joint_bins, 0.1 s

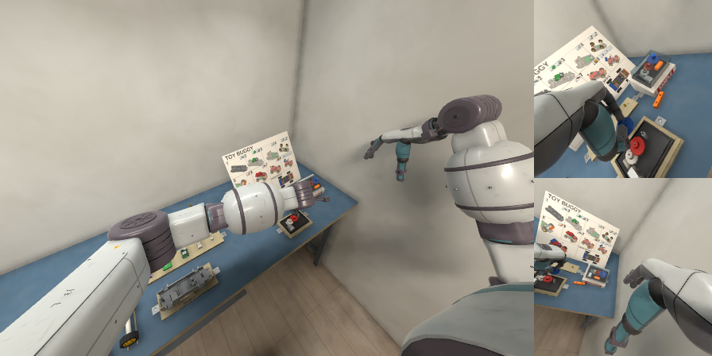R joints 19 52 35 116 60 -98 1, 522 -603 332, 0 0 -100, 100 0 0, 119, tips 21 -14 152, 30 130 154, 6 130 155. L joints 81 -1 -92 85 24 -78 83, 647 -321 73, 7 -2 -100, -98 19 -7, 0, tips 24 -42 133, 27 -70 135, 9 -55 79. Torso joints 523. Base. Camera 163 -29 708, 73 -25 -64, -33 -94 0

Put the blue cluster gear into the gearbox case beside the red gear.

128 128 128 128 128 128 128 255 128 128 128 128 128 128 128 128 128 127 126 127 127 127 127 128 0 128 128 128 128 128 128 128 128 128 128 128 128 128
